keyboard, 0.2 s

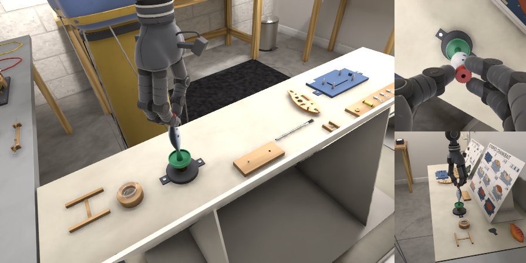R -82 293 396, -3 100 -7, -44 -7 -89, 12, tips 0 -17 177, 15 15 178, -15 19 178. Base. Camera 484, -6 66 75, 100 10 0

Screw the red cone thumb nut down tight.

> d1 s1 e20 x12 thumb 0 16 -8 index 0 -9 -5 middle 0 -13 -5
